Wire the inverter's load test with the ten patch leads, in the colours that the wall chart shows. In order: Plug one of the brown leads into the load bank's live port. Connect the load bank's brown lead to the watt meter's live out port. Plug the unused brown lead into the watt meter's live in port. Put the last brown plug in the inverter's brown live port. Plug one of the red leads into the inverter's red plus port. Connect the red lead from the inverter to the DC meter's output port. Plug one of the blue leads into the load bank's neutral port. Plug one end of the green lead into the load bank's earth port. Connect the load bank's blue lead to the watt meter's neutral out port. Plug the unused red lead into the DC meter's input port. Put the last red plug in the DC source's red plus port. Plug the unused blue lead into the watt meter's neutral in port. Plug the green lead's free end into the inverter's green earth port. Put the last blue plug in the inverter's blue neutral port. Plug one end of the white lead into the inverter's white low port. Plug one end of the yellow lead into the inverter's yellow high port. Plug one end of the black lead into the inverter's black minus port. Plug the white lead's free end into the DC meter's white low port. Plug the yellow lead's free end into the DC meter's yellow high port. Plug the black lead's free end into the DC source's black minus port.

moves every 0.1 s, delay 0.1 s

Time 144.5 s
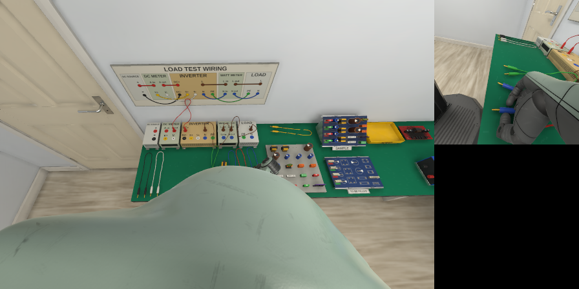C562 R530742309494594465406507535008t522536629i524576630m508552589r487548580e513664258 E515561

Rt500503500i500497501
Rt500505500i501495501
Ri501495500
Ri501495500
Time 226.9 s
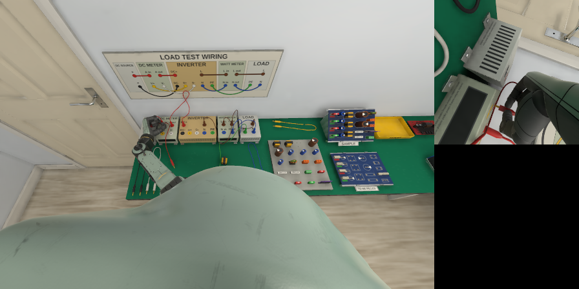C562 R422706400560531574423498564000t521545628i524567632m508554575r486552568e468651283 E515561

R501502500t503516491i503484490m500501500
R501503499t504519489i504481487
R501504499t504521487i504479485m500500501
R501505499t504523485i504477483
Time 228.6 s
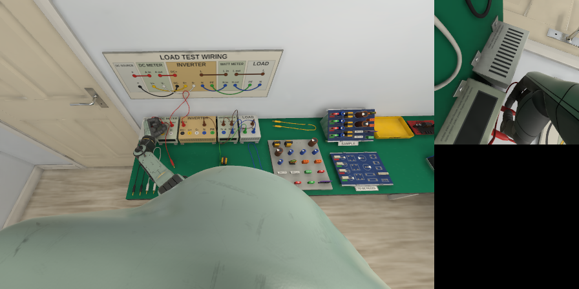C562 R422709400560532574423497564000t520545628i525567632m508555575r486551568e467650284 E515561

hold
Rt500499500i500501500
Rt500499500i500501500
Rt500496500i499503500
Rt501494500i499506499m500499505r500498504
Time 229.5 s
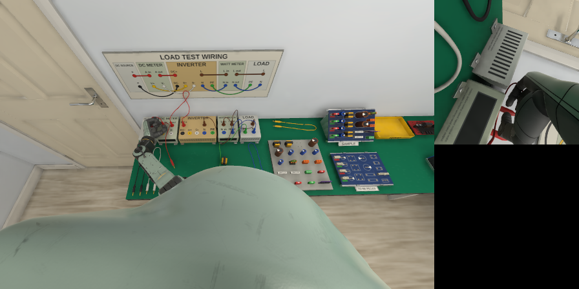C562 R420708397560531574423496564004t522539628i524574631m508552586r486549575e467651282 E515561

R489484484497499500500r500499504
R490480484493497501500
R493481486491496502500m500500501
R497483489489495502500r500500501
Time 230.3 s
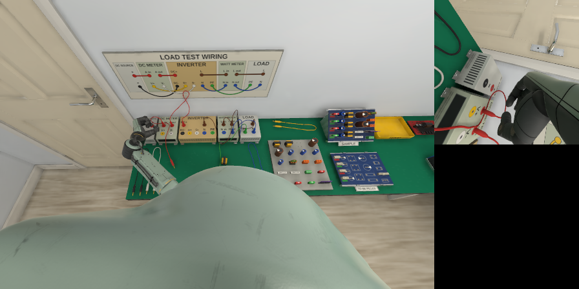C562 R415694385549553569416509553004t522539628i524573631m508552589r486548580e477658273 E515561

R507485485484493503500
R510488484484493502500
R512491483483493502500
R514494483483493503500
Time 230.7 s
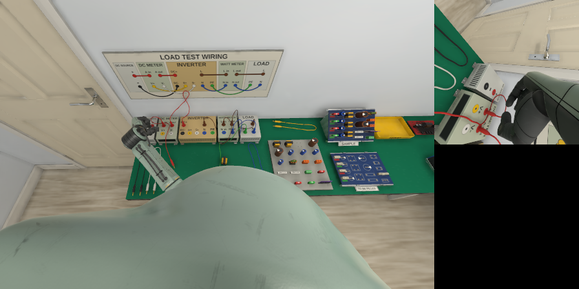C562 R418689378539570560410516540004t522539628i524573631m508552589r486549580e481659273 E515561

R514496483483493503500
R515498483483494502500
R516499483483494502500
R516502483482493502500
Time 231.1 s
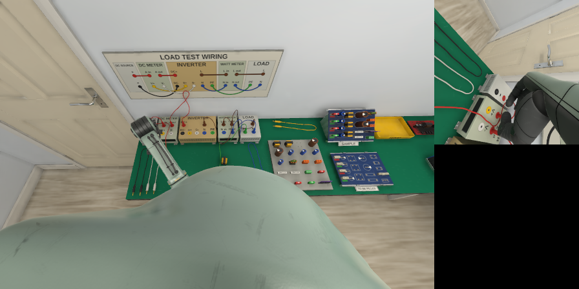C562 R423687369529585544405520524004t522539628i524573631m508552589r486549580e484659275 E515561

R516503484482493502500
R516505484482494502500
R517506484483494502500
R517507484483494502500
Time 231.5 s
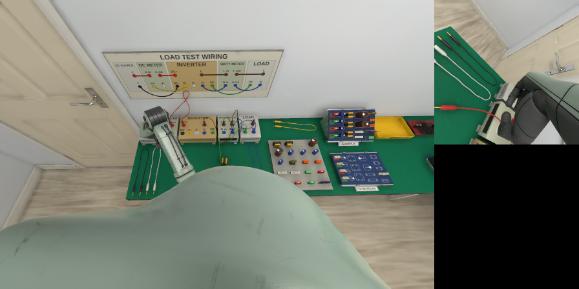C562 R431689359520595522402520505004t522539628i524573631m508552589r486549580e487658279 E515561

R516508484482494502500
R516510485482493502500
R516511486482493502500
R515511486483493502500
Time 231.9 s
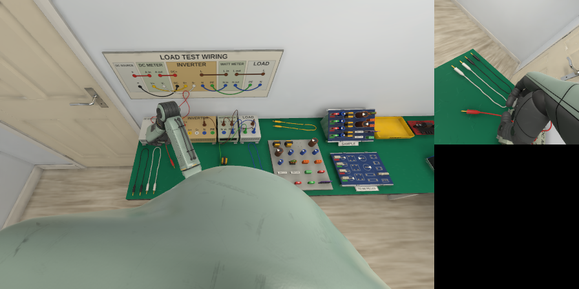C562 R437693351515599499402515489004t522539628i524573631m508552589r486549580e489657284 E515561

R514512485483493501500
R512512487485494501500
R510511490487495502500
R507510493490497501500
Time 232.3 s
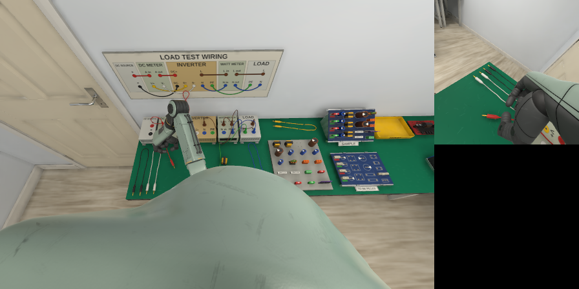C562 R442698345514597480403509478004t522539628i524573631m508552589r486549580e490655289 E515561

R504508496493498501500
R502505499
R500502500499499500500
hold
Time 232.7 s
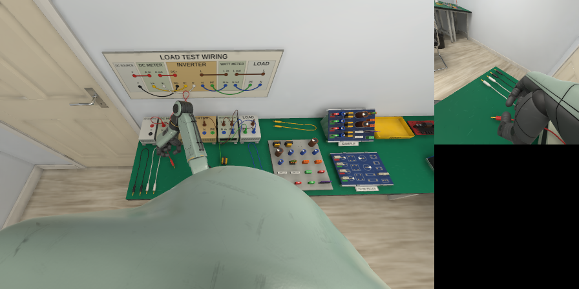C562 R443701343513595472404506474004t522539628i524573631m508552589r486549580e490654291 E515561

hold
R496509500499499500500
R492518499497497500500
R490526500496495500500
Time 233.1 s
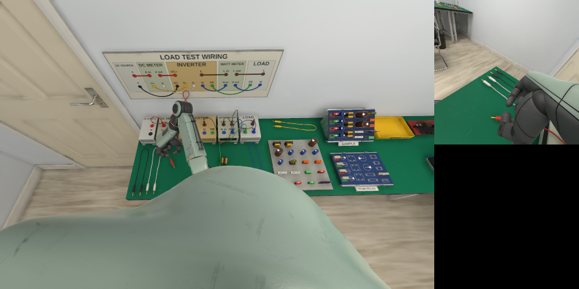C562 R442703343514595471404505472004t522539628i524573631m508552589r486549580e489653292 E515561

R489531501496493501500
R491531500496493501500
R494529500496495501500
R497526500497496501500
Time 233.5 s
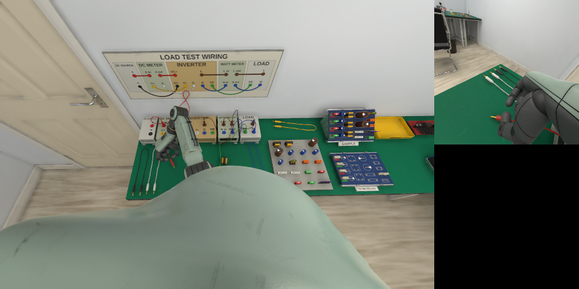C562 R438718343516592464407502462004t522539628i524573631m508552589r486549580e484647301 E515561

R499522500498497500500
R499517500499498500500
R499512500
R500508500
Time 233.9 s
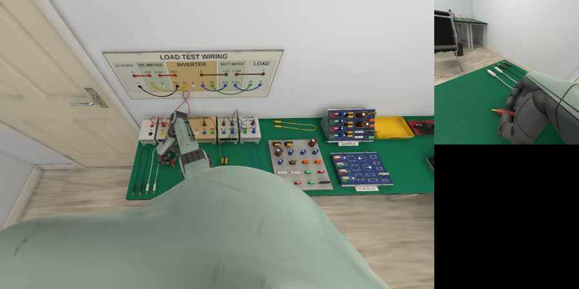C562 R437726343517591462409500459004t522539628i524573631m508552589r486549580e481641308 E515561

R500506500
R500503500
R500501500
hold
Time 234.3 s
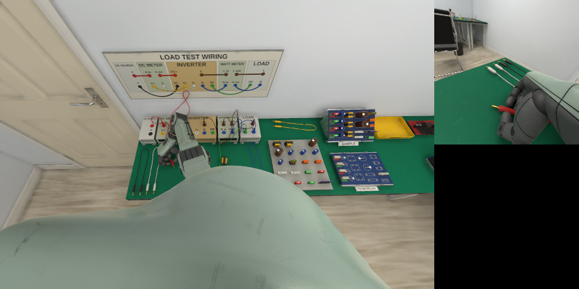C562 R437728343517591463409501459004t522539628i524573631m508552589r486549580e481641308 E515561

hold
Rt500503501i500496500
Rt500504500i500495500
Ri501495500
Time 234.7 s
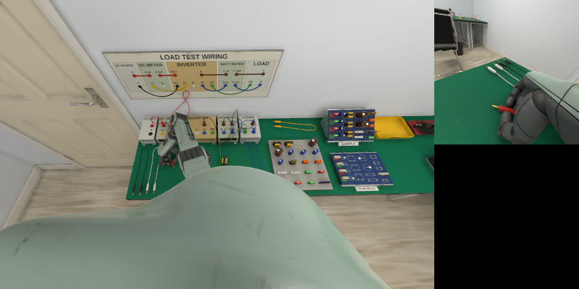C562 R437728343517591463409501459002t522541628i524571631m508552589r486549580e481641308 E515561

Rt500503500i501495500
Rt501507497i502492496m500500499r500500498
Rt502516491i503485490m500500496r500500496
Rt503522486i504479485
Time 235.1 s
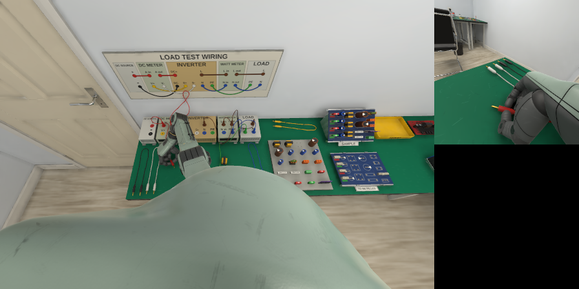C562 R437728343517591463409501459000t522543628i525567630m508552588r486549579e481641308 E515561

Rt502518490i503484490m500500496r500500496
Rt501513493i502487492m500500496r500500497
Rt501509496i502491495m500500496r500500497
Rt501508496m500500496r500501497
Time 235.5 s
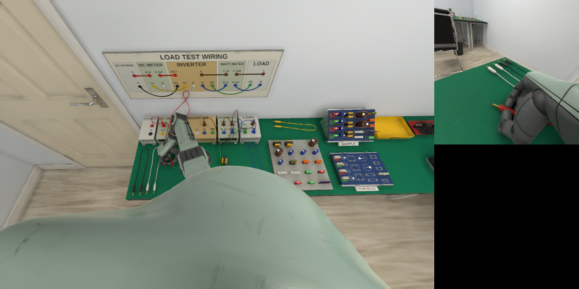C562 R437728343517591463409501459000t523544628i525567630m508553583r486549574e481641308 E515561

Rm500500496r500501497
hold
R500496500502500500500m500500497r500501497
R500490501504501500500
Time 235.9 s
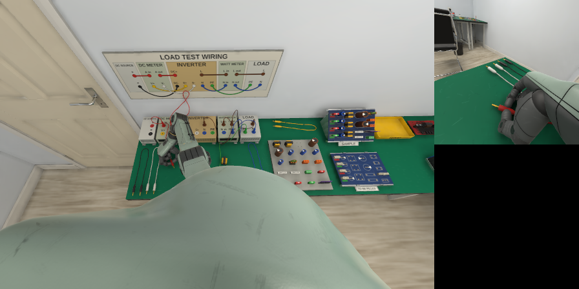C562 R437728343517591463409501459000t523544628i526567630m508553578r486550570e481642307 E515561

R499485501505502500500t501509495m500501498r500501498
R498479503506503500500t501512494i501489493r500501499
R497477504507503500500t502514493i502487492m500501499r500501499
R496474505509504499500t502516491i503485490
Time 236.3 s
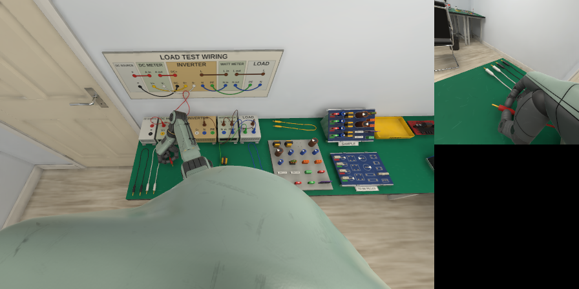C562 R436719345516595473407505463000t523544628i526567630m508554576r486551568e484649298 E515561

R495469507511505499500t502518490i502483489
R494465509511505500500t503520488i501481488
R493461511513505500500
R492457512515506499500i504481487
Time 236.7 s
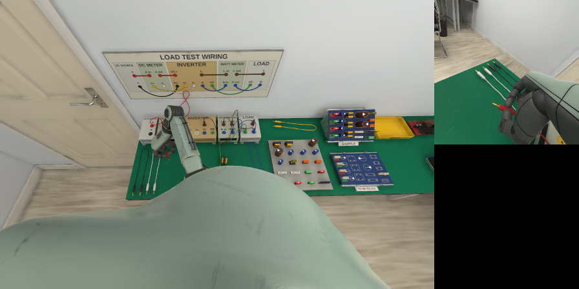C562 R434706349515598487405511471000t523544628i525567630m508554576r486552567e486654290 E515561

R491454513516507499500
R491454513516507499500
R490455514516506499500
R490455516516506499500
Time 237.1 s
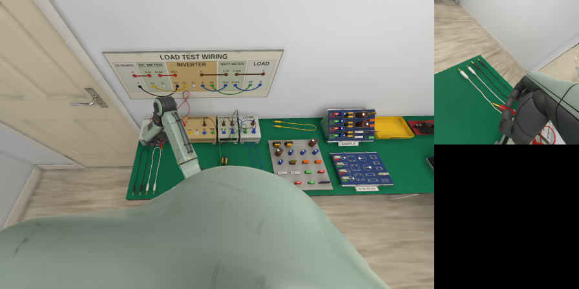C562 R430685355516598510403518484000t523544628i525567630m508554576r486552567e484654287 E515561

R488457518516507500500
R487459520516507500500
R485461524516506499500t502519489
R483465528517506499500t502515492i503485491m500501499r500501499
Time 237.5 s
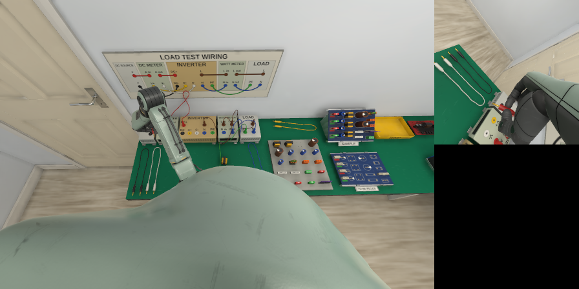C562 R425666365519593533402520499000t523544628i525567630m508554576r486552567e478652290 E515561

R480472532517507499500t502512493i503488492
R478480536517507499500t502514492i503486491
R477489539517506500500t502517491i502484489
R477497540517506500500t502519489i501482488m500499501r500499501
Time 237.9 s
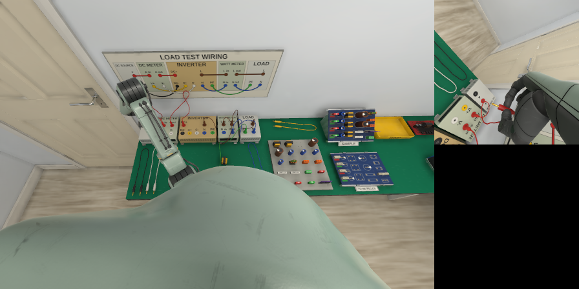C562 R415654383525580554403519517000t523544628i525567630m508555575r486552566e471647293 E515561

R477508539517506499500t503520488i505481487
R477517537518506499500
R481530528518506500500i504481487
R487541516518506500500
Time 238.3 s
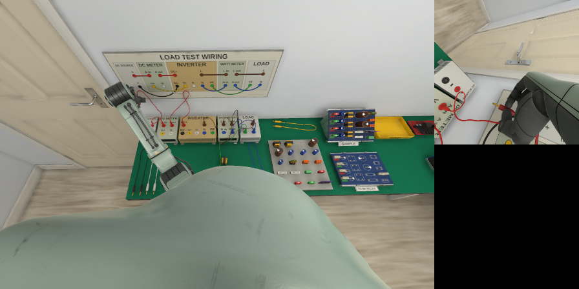C562 R406660400533564569406515532000t523544628i525567630m508554576r486551567e467646292 E515561

R494546505517506500500
R498544497515505500500
R500541494513504499500
R500536494512503499500
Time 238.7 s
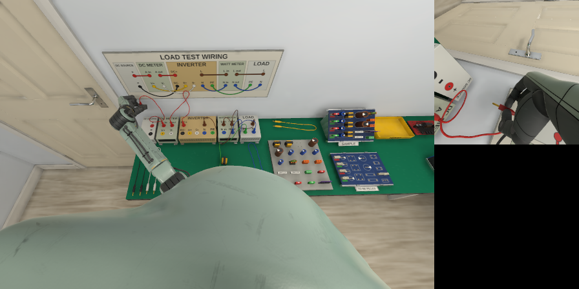C562 R404677401541547579410507543000t523544628i525567630m508554576r486551567e468651284 E515561

R500533495510503500500
R500531495509503500500
R501527496509503499500
R500522497507502499500
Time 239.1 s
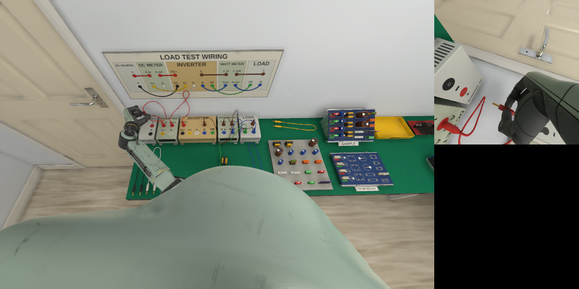C562 R404689400544536582412501547000t523544628i525567630m508554576r486551567e468652281 E515561

R499511499504501500500
hold
R501500500t502517491i503483489
Rt501512493i502487491m500501498r500501498
